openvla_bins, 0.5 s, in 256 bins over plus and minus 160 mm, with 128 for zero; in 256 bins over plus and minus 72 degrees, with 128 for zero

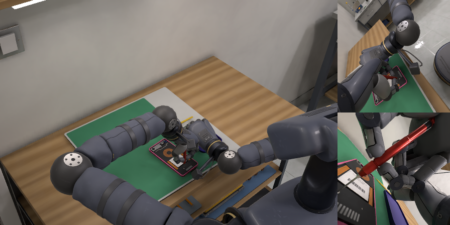R 66 68 1380, -27 -1 96, -50 -85 -15, 0, tips 35 65 102, 21 42 64, 5 40 64, -10 38 59, -22 38 55. L 46 152 1262, -15 80 58, -76 28 -59, 0, tips 18 -37 107, 19 -57 108, 6 -45 62, -10 -43 56, -22 -42 51. Base. Camera 1796, 2 -75 -66

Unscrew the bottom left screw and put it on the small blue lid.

128 128 128 128 128 128 0 128 128 128 128 128 128 128 128 128 128 128 128 128 128 128 128 128 128 129 113 115 0 128 128 128 128 128 128 128 128 128 128 128 128 128 128 128 128 128 128
